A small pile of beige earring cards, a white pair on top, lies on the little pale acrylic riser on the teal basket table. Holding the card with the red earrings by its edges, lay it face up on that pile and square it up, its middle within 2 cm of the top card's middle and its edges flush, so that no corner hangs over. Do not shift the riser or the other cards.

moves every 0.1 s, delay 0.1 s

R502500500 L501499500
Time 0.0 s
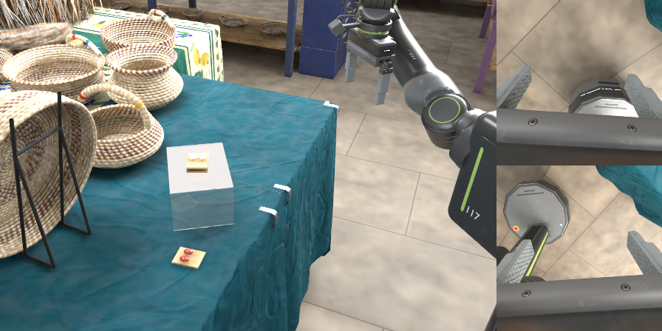C534 R566619498500600500463500593110e586597559 L527724323500600500463500593110e596686341

R502498500e499499500 L501498500
R502493500e498495500 L502493499e499492500
R502488500e498489500 L502487499e499487500
R502482500e501482500 L501482499e499481500
R502477500e514468499 L501477500e498478500
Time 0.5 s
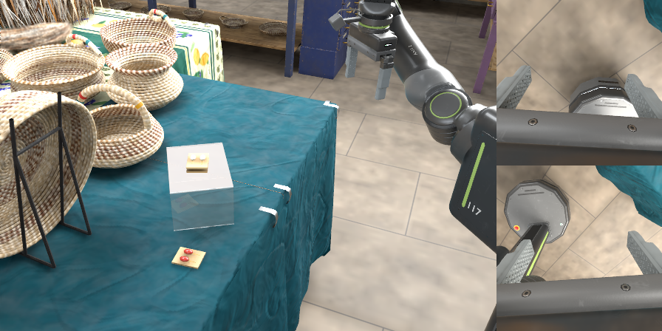C534 R566614498500600500463500593110e587592559 L527719323500600500463500593110e596681341

R502473500e527456497 L501472500e498476499
R503475500e516465498 L502475500e498477499
R503477500e505474499 L502477499e498477500
R500479500e501477499 L501479500e498478500
R500479500e500478499 L500479500e498478500
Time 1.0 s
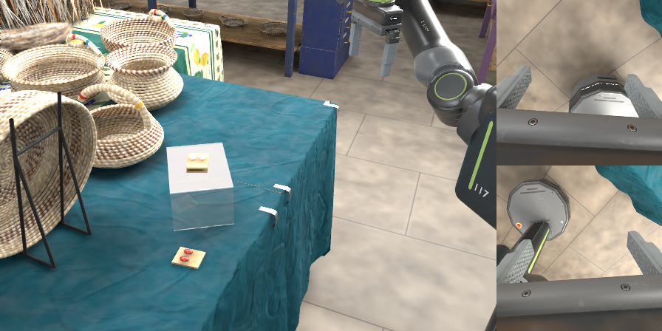C534 R566601498500600500463500593110e595574558 L527706323500600500463500593110e595669341

R502479500e499479500 L501479500e499478500
R503479500e498480500 L502479499e499478500
R503480500e497481500 L502479499e499478500
R502480500e497481500 L501480499e498478500
R502480500e499479500 L501479500e498478500
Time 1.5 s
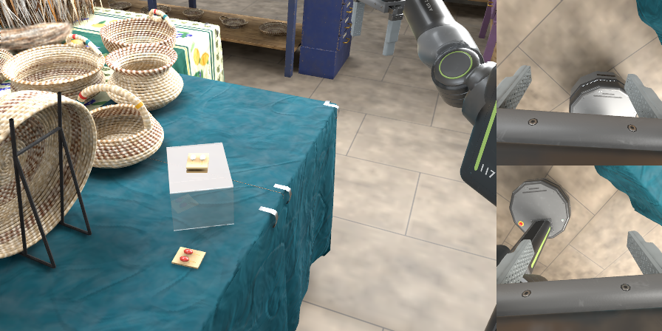C534 R566589498500600500463500593110e594563559 L527695322500600500463500593110e595657341

R502480500e499480500 L501479500e499478500
R502479500e502477499 L501478500e498478500
R502479500e500479500 L502479500e499478500
R502482500e488488501 L502482499e499478500
R502487501e469505502 L501487499e499481501
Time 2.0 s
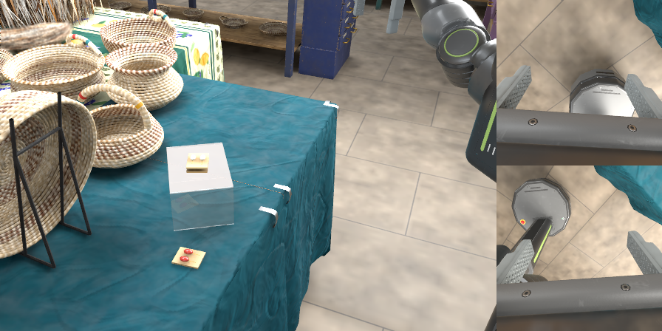C534 R566578498500600500463500593110e592553559 L527683322500600500463500593110e596646341

R501493501e476507501 L501493500e499488501
Re493502500
hold
R505499500
R504499500 L502498499
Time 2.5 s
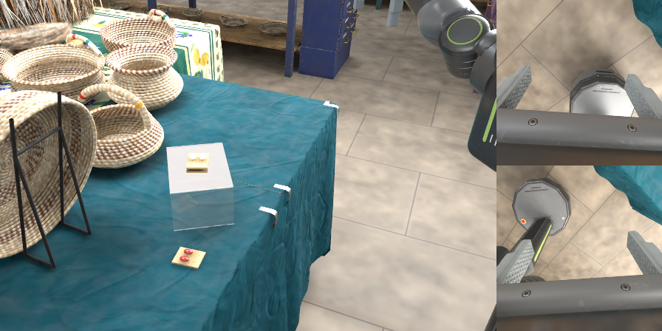C534 R566577498500600500463500593110e587554559 L527682323500600500463500593110e596644342

hold
R500500501
R497500500499501501500
R491499498498503502500
R484498497496506504500e486509499
